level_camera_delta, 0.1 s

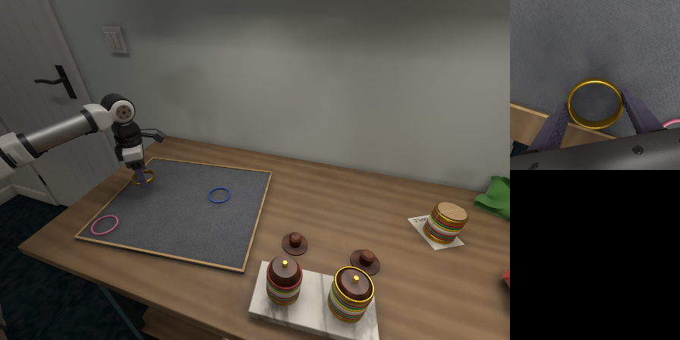R -359 481 615, 0 100 1, 37 1 -93, 68. Base. Camera 538, -1 60 80, 100 2 0

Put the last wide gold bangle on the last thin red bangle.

R548483459500500500491 B500500500
